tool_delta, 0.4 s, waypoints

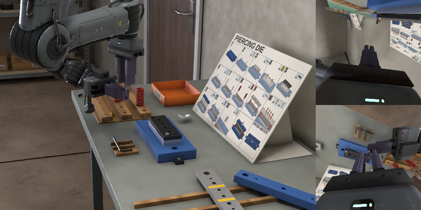R -83 408 1277, 0 100 0, -73 0 68, 23. L -92 455 1283, 73 6 -68, 69 1 73, 3. Base. Camera 605, 0 35 94, 100 -1 0

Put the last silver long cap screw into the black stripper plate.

R500501504500500500477 L500500500500500500497 B500500500
